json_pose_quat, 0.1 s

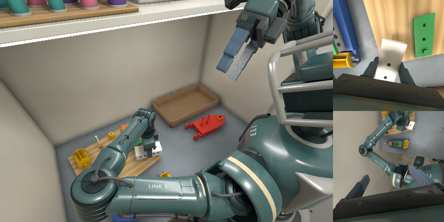R 196 159 543, -5 54 -84, 24 -81 -53, 110. L 401 277 86, 0 0 -100, 95 -31 0, 52. Base. Camera 18 450 710, 60 -42 -68, -56 -83 2
{"right": {"position": [0.196, 0.159, 0.543], "rotation": [0.283, -0.951, -0.124, -0.012], "gripper": 0.110}, "left": {"position": [0.401, 0.277, 0.086], "rotation": [0.001, 0.809, 0.588, 0.002], "gripper": 0.052}, "base": [0.000, 0.000, 0.000]}

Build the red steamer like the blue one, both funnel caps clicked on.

{"left": {"position": [0.401, 0.226, 0.099], "rotation": [0.005, 0.910, 0.415, 0.000], "gripper": 0.045}}
